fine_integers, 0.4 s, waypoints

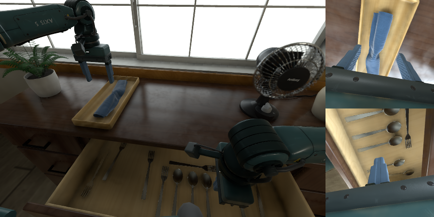R 293 -100 161, 14 0 -99, 99 0 14, 0. L 558 327 293, 1 0 -100, -1 100 0, 80. Base. Camera 114 14 541, 77 13 -63, 16 -99 0
29341,-9985,16148,21528,21497,1463,0,55816,32654,29266,-158,31321,70,7964,0,0,0

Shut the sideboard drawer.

29346,-9986,16140,21525,21495,1461,0,55192,32629,29803,-170,31386,33,7964,-8,0,0
